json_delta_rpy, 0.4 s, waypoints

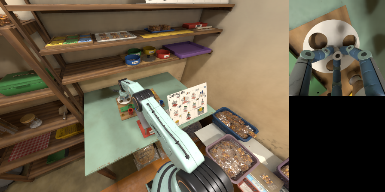R 781 76 864, 34 3 -94, 55 -82 17, 16, tips 0 -16 146, 14 7 146, -14 8 146. Base. Head -24 44. Camera 43 176 1576, 65 -30 -70, -41 -91 0

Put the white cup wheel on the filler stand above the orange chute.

{"arm": {"position": {"x": 0.1, "y": 0.4, "z": 16.6}, "rotation": {"roll": 0.0, "pitch": -0.1, "yaw": 0.0}, "grip": 0.01, "thumb": {"thumb_x": 0.0, "thumb_y": 11.5, "thumb_z": -5.7}, "index": {"index_x": -16.2, "index_y": -8.2, "index_z": -8.5}, "middle": {"middle_x": 17.1, "middle_y": -10.0, "middle_z": -10.0}}, "head": {"pan": 0.1, "tilt": 0.0}}
